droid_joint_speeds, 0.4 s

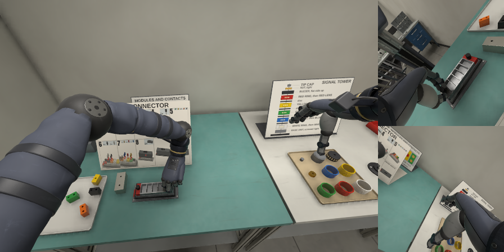R joints 20 123 -17 132 93 -43 41, 408 -365 336, 0 0 -100, 100 0 0, 96, tips 15 -12 123, 21 106 124, 4 106 125, -13 107 122, -28 104 102. L joints 95 -7 -140 65 -38 81 26, 448 31 58, 0 0 -100, 92 -39 0, 11, tips 15 -34 124, 24 -60 125, 6 -62 125, -10 -43 56, -22 -42 51. Torso joints 736. Base. Head -6 43. Camera 133 -9 653, 73 -7 -68, -10 -99 0

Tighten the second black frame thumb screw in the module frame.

[0.02, 0.00, -0.03, 0.00, 0.00, 0.01, -0.02, 0.00, 0.000, 0.000, 0.000, 0.000, 0.000, 0.000, 0.000, 0.000, 0.000, 0.000, 0.000, 0.000, 0.000, 0.000, 0.000, -0.22, 0.73, 0.58, 0.33, -0.07, -0.54, 1.46, 0.85, 0.000, 0.000, 0.000, -0.002, -0.002, -0.002, 0.000, 0.000, 0.000, 0.000, 0.000, 0.000, 0.000, 0.000, 0.000, 0.001, 0.000, 0.000, 0.000, 0.00, 0.00]
